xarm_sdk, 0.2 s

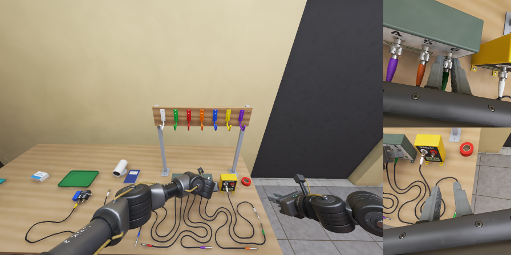R 492 -347 229, 67 23 -71, 33 -94 0, 22. L 651 -93 74, 59 -15 -80, -1 -98 17, 14. Base. Head 0 31. Camera 140 -1 788, 85 0 -52, 0 -100 0
right.set_servo_cartesian([491.5, -347.1, 228.8, 179.9, -45.0, 19.2])
right.set_gripper_position(168)
left.set_servo_cartesian([651.0, -92.8, 73.8, 167.7, -35.5, 6.4])
left.set_gripper_position(108)
base.move(0.0, 0.0, 0.0)
head.move(0.0, 31.4)

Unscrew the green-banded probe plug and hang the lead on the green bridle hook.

right.set_servo_cartesian([491.5, -346.6, 228.8, 179.9, -45.0, 19.2])
left.set_servo_cartesian([645.5, -91.1, 73.7, 167.9, -35.5, 6.5])
left.set_gripper_position(0)
head.move(-0.2, 31.6)
